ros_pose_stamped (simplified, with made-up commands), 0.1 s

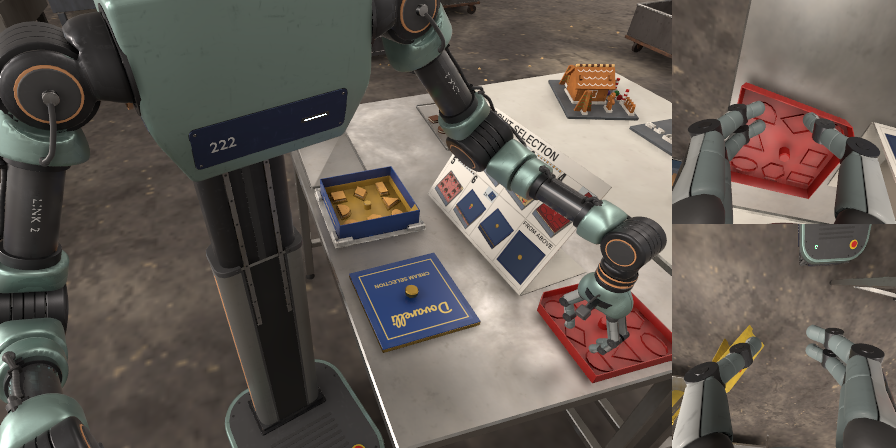R 402 -339 186, 0 0 -100, 0 100 0, 50, tips 0 -34 145, 12 33 146, -12 33 146. L 424 459 74, -1 -1 -100, -100 -6 1, 42, tips 0 30 145, 12 -29 147, -12 -29 146. Base. Camera 664 -195 822, -67 36 -65, 50 87 -4
right_pose: {position: {x: 0.4019, y: -0.3394, z: 0.1855}, orientation: {x: 0.000, y: -1.000, z: 0.000, w: 0.001}}
right_gripper: {position: 0.0495}
right_thumb: {thumb_x: 0.0000, thumb_y: -0.0341, thumb_z: 0.1454}
right_index: {index_x: 0.0115, index_y: 0.0325, index_z: 0.1464}
right_middle: {middle_x: -0.0115, middle_y: 0.0325, middle_z: 0.1464}
left_pose: {position: {x: 0.4244, y: 0.4589, z: 0.0741}, orientation: {x: 0.729, y: -0.685, z: 0.000, w: 0.005}}
left_gripper: {position: 0.0417}
left_thumb: {thumb_x: 0.0000, thumb_y: 0.0301, thumb_z: 0.1454}
left_index: {index_x: 0.0115, index_y: -0.0288, index_z: 0.1466}
left_middle: {middle_x: -0.0115, middle_y: -0.0286, middle_z: 0.1464}
base: {forward: 0.0000, left: 0.0000, turn_left: 0.000}

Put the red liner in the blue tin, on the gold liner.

right_pose: {position: {x: 0.4020, y: -0.3395, z: 0.1854}, orientation: {x: 0.000, y: -1.000, z: 0.000, w: 0.001}}
right_gripper: {position: 0.0494}
right_thumb: {thumb_x: 0.0000, thumb_y: -0.0338, thumb_z: 0.1451}
right_index: {index_x: 0.0115, index_y: 0.0328, index_z: 0.1464}
right_middle: {middle_x: -0.0115, middle_y: 0.0328, middle_z: 0.1464}
left_pose: {position: {x: 0.4192, y: 0.5137, z: 0.0680}, orientation: {x: 0.804, y: -0.594, z: 0.001, w: 0.001}}
left_gripper: {position: 0.0419}
left_thumb: {thumb_x: 0.0000, thumb_y: 0.0306, thumb_z: 0.1452}
left_index: {index_x: 0.0115, index_y: -0.0287, index_z: 0.1466}
left_middle: {middle_x: -0.0115, middle_y: -0.0287, middle_z: 0.1466}
base: {forward: -0.0002, left: 0.0000, turn_left: 0.000}
